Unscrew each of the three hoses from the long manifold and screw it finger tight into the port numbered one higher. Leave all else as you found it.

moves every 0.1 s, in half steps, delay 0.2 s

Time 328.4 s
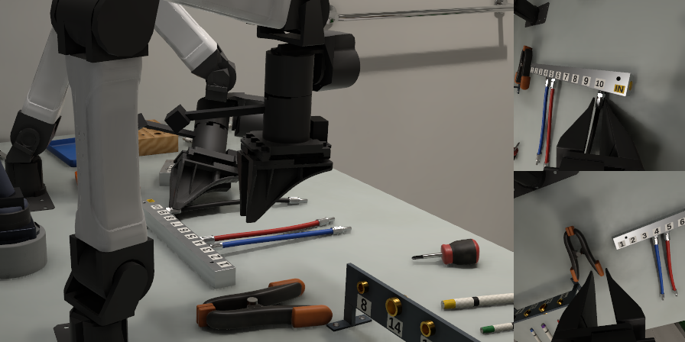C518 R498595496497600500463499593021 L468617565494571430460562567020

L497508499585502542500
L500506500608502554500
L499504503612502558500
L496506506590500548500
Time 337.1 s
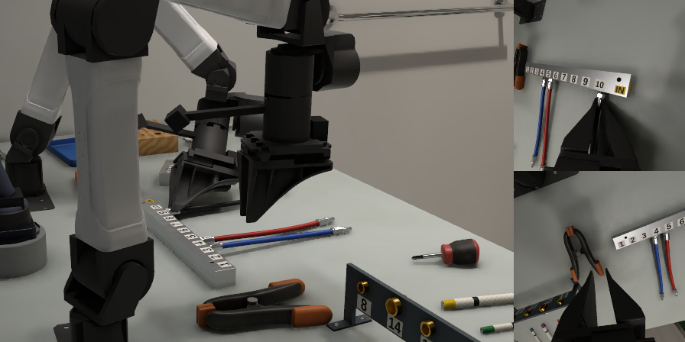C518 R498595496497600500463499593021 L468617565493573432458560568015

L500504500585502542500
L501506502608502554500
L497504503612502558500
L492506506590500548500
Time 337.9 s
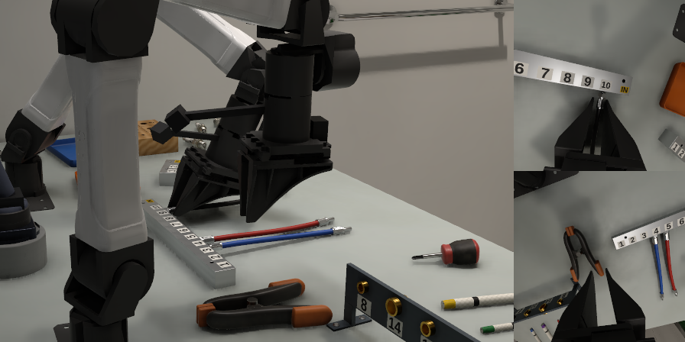C518 R498594496497600500463499593021 L467618565459591496450481585018

hold
hold
L499500498492500497500
L499498498478500490500
L500496496444502472500
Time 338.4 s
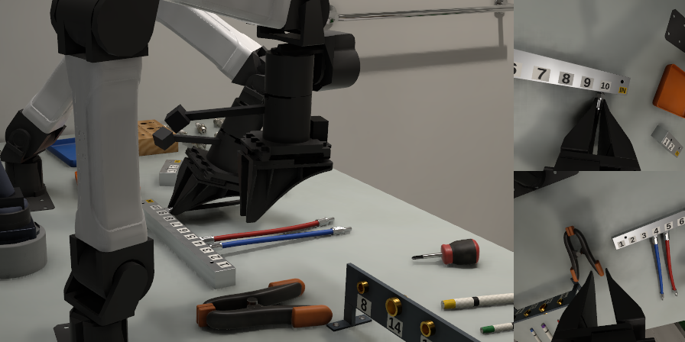C518 R498594496497600500463499593021 L467618565456590502451474584010

L502494495410502454500
L501492493387502440500
L501490493385502436500
L500490496408502448500
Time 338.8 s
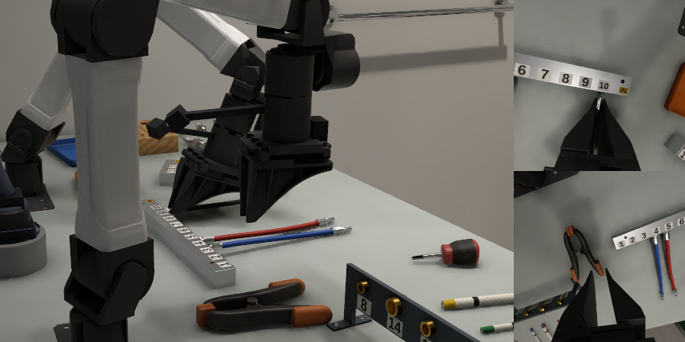C518 R498594496497600500463499593021 L468618565468592478449503586010

L501492497441502464510
L504492498478502483509
L504492498509500501500
L502498499547500523500
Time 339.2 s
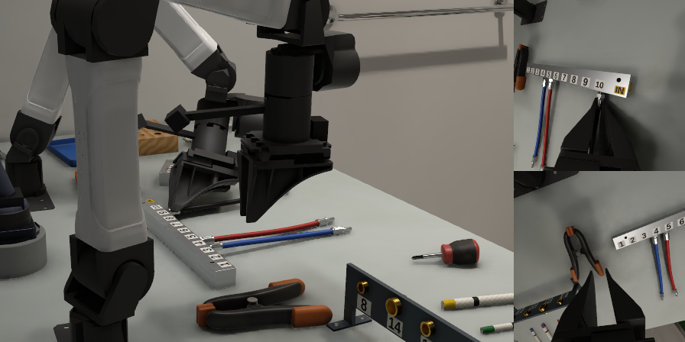C518 R498594496497600500463499593021 L468617565492572431459560568019

L498506501585502542500
L500506500608502554500
L497506503615502559500
L493506505593500549500
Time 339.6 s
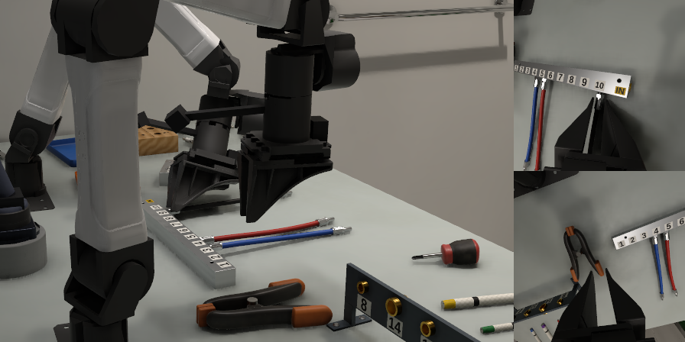C518 R498594496497600500463499593021 L468617565484583447454541578019

L491506504560502533487
L494502501523502514500
L499500498492502497500
L502498495452502475500
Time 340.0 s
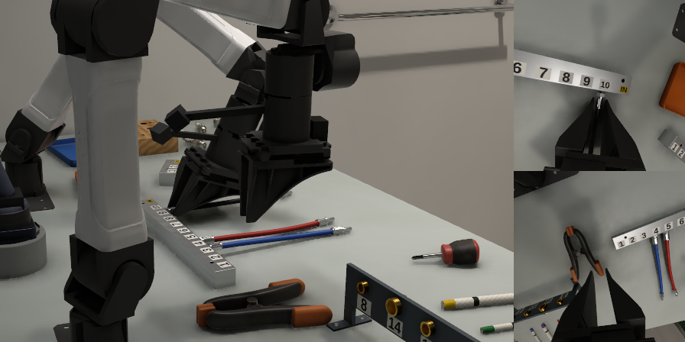C518 R498594496497600500463499593021 L467618565459591497450481585011

L504494494413502455500
L503494492387502440500
L503492492384502437500
L502492495407502446500
